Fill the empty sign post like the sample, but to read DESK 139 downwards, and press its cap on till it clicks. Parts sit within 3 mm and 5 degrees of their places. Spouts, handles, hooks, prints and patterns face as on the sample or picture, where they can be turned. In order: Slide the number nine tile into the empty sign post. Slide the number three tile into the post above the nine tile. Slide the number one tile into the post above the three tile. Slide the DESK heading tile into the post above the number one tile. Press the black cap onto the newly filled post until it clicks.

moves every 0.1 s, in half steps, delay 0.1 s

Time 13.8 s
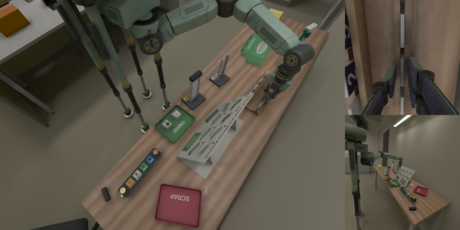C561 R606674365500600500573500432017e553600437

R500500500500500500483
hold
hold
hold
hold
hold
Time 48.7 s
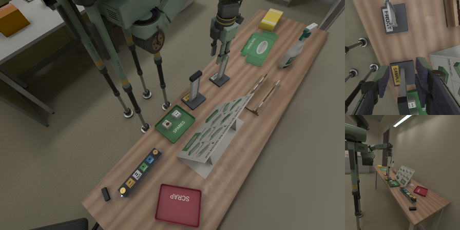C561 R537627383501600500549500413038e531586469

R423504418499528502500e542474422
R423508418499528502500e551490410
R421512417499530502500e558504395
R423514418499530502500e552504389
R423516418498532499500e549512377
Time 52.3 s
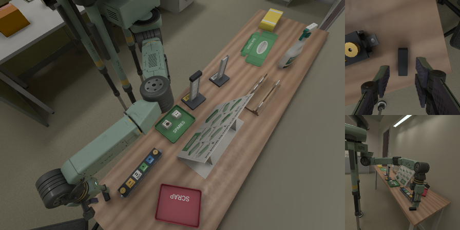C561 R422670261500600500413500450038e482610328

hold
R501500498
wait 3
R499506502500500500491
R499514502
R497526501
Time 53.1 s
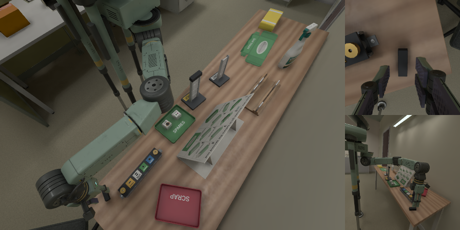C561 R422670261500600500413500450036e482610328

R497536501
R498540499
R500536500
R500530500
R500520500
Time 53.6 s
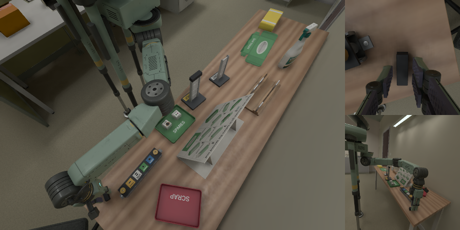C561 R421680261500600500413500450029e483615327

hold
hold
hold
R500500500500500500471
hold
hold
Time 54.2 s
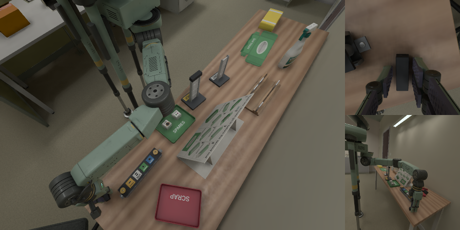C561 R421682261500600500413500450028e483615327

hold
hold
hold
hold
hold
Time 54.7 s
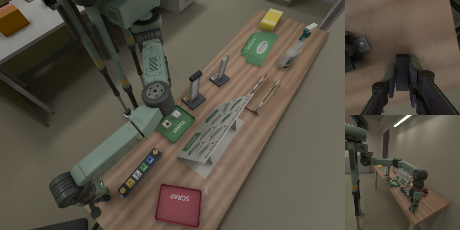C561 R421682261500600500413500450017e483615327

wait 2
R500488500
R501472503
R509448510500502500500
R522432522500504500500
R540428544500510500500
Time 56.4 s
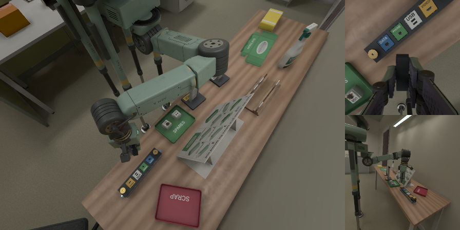C561 R457650300500600499401500483017e527598353

R580468581502528501500
R576470580503526499500
R577470578503526499500
R578468578503528499500
R578470578502528501500e543494606
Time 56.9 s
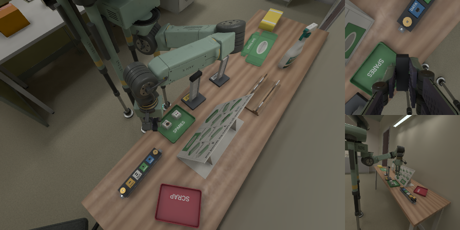C561 R478642321500600499400500507017e545597376

R578470578502528501500e536490614
R580470581502528501500e526482626
R578472578503528499500e520492624
R578472580503528499500e509490626
R578472580502526501500e499488631
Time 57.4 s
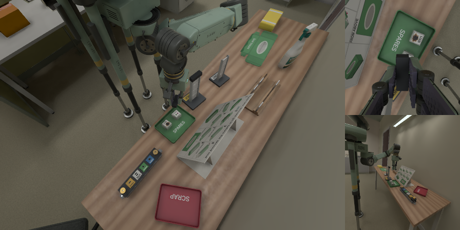C561 R500634344500600500406500534017e554595413

R578474580502526501500e488490629
R580476579500526500500e475488631
R580478581501526498500e464486632
R579478583501524498500e456488625
R578482580502524501500e447486615
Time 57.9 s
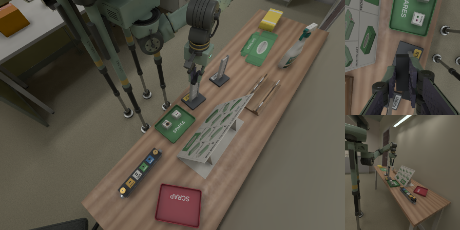C561 R518628363500600499415501553017e549593442

R582486582502524501500e443494607
R579492583502522501500e442498594
R578498585501520498500e440502587
R577506582501518498500e432490580
R577516582501518498500e438500569
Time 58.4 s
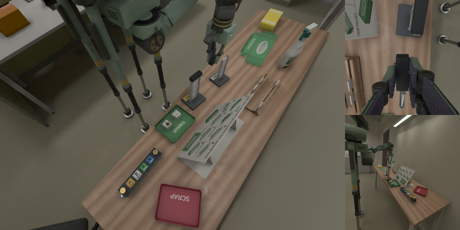C561 R541626387500600500428500570017e531592473

R575526582501516498500e445508559
R564534571500512500500e456512546
R555538562e468518536
R534534537501502498500
R517528519
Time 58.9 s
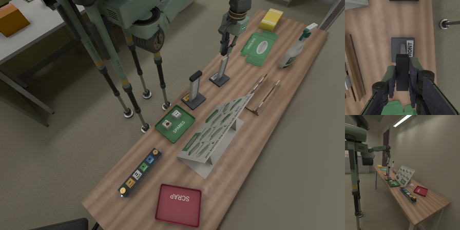C561 R556634404499600499435500576017e521596484

R505516504
hold
hold
hold
R500500500
R500504500
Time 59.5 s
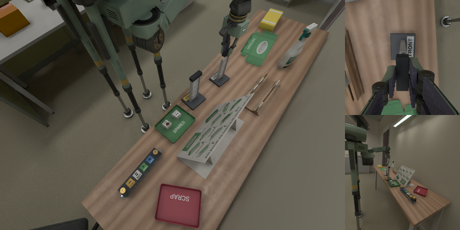C561 R557636405500600500435500576017e521597485

R500510500
R498512499
R498512499
R500512500
R500512500
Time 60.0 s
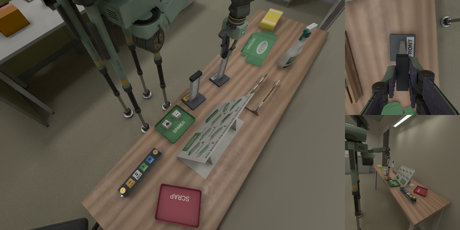C561 R556639405500600500435500576017e521599485

R500510500
R500510500
R500512500
R500512500
R500512500
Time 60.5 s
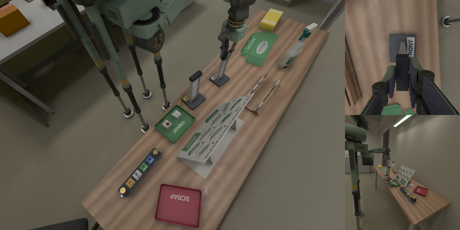C561 R556642405500600500435500576017e521600486

R500512500
R500512500
R500516500
R500520500
R500526500
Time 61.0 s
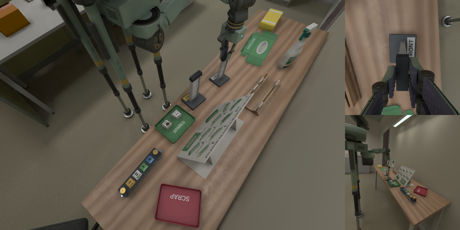C561 R556643405501600500435501576017e521601486

R500530500
R501530498
hold
R502502501
R500502500
hold
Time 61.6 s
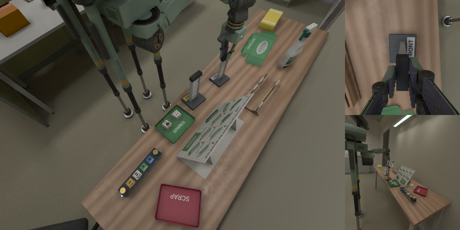C561 R557643405500600500435500576017e521601486

hold
hold
hold
R500500500
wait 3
R500500500500500500519
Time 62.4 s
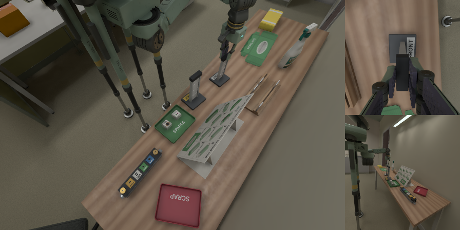C561 R557643405500600500435500576017e521601486

hold
hold
hold
hold
hold
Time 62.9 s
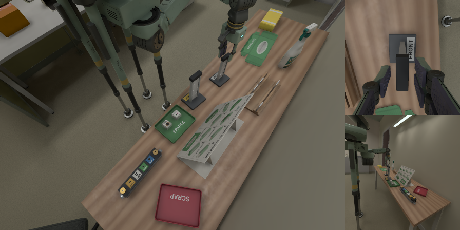C561 R557643405500600500435500576036e521601486

R500498500
R498490499e494486500
R496480501e488470498
R491464501e479454499
R482450502e477454500
R456444506e468464508
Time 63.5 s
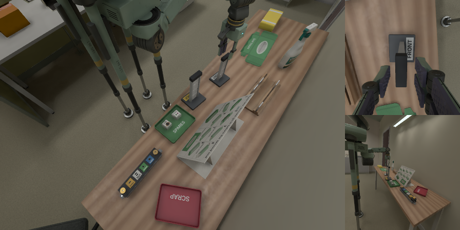C561 R556639405500600500435500576036e519595485

R429448509
R420464510
R426478510
R446492509
R466498505
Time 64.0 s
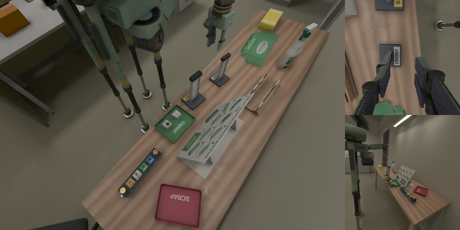C561 R538627407501600500435501576036e508589490

R484500503
hold
hold
hold
hold
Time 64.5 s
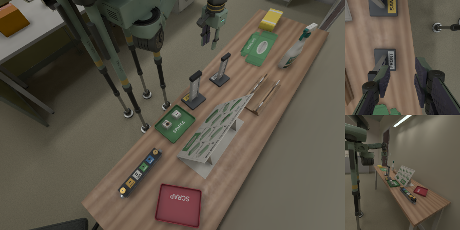C561 R535627407500600500435500576036e507590490

hold
hold
hold
hold
hold
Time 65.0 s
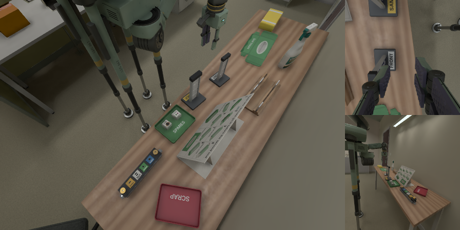C561 R535627407500600500435500576036e508590490

done
